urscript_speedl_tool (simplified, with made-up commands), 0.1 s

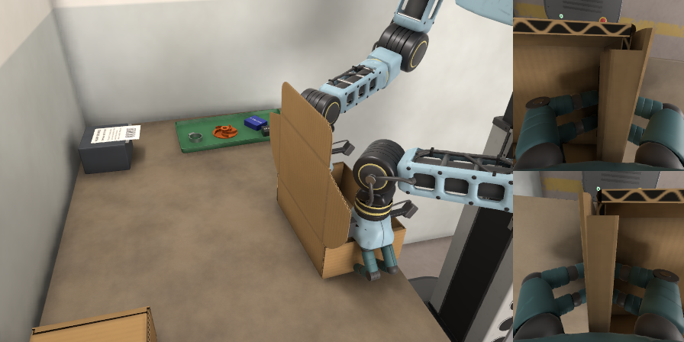R 122 554 730, 1 100 1, 31 0 -95, 5, tips 19 -10 108, 19 11 108, -19 11 108, -19 -10 109. L 189 556 519, 1 100 0, 33 0 -95, 4, tips 19 15 108, 19 -5 107, -19 -6 108, -19 14 108. Base. Camera 554, 0 55 83, 100 1 0

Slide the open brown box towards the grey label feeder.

right: speedl(in_tool([-0.004, -0.003, 0.002, 0.00, 0.00, 0.00]), a=5)
right: rq_move(255)
right: set_thumb([0.000, 0.000, 0.000])
right: set_index([0.000, 0.000, 0.000])
right: set_middle([0.000, 0.000, 0.000])
right: set_ring([0.000, 0.000, 0.000])
left: speedl(in_tool([-0.004, -0.003, 0.002, 0.00, 0.00, 0.00]), a=5)
left: rq_move(255)
left: set_thumb([0.000, 0.000, 0.000])
left: set_index([0.000, 0.000, 0.000])
left: set_middle([0.000, 0.000, 0.000])
left: set_ring([0.000, 0.000, 0.000])
set_base([0.165, -0.026, -0.14])
